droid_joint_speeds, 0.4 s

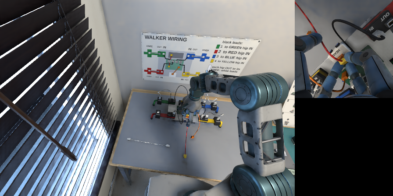R joints 53 -76 36 98 0 46 20, 544 29 103, 1 0 -100, 100 4 1, 70, tips 0 -71 158, 15 0 158, 0 18 157, -15 0 158. Torso joints 577. Base. Camera 17 178 805, 65 13 -75, 19 -98 0

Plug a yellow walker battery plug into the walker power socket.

[0.00, -0.01, -0.13, 0.02, 0.00, 0.11, 0.01, 0.56, 0.000, 0.000, 0.000, -0.005, 0.000, -0.001, 0.000, 0.000, 0.000, 0.007, 0.000, -0.003, 0.001, 0.000, 0.000, 0.000]
